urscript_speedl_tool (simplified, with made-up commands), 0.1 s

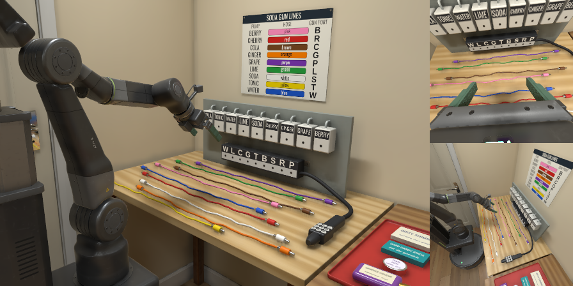R -31 270 1203, 49 71 51, 72 0 -70, 110. Base. Camera 501, 0 24 97, 100 -1 0

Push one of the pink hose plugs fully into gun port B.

speedl(in_tool([-0.005, 0.025, 0.026, -0.12, -0.06, 0.13]), a=5)
rq_move(9)
set_base([0.000, 0.000, 0.00])
